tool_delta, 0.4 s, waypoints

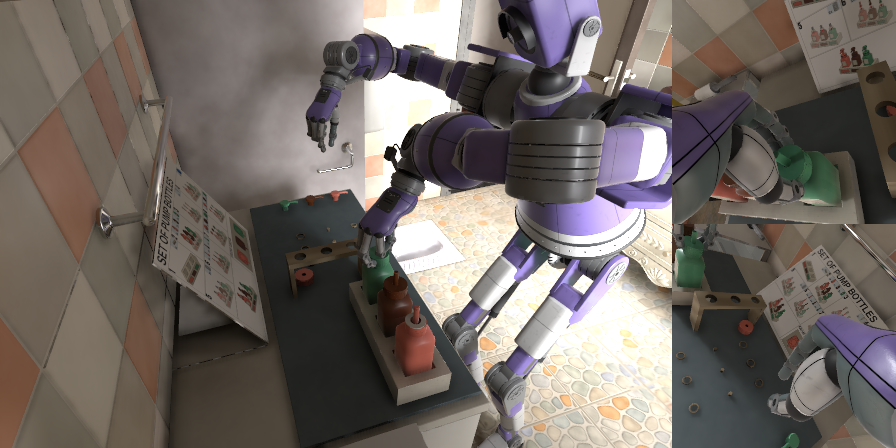R -44 431 973, 0 100 0, -55 0 -83, 10, tips 15 29 124, 15 65 125, 6 43 74, -10 40 65. L 57 509 619, 0 100 0, 75 0 66, 38, tips 15 -17 125, 24 -71 126, 6 -70 126, -10 -40 66. Base. Camera 1497, -3 57 82, 100 5 0

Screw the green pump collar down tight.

R501500500500500500501t500500500i500500500m500500500r500500500 L499501501500500600483t501476495i498513497m500511497r500500495 B500500500
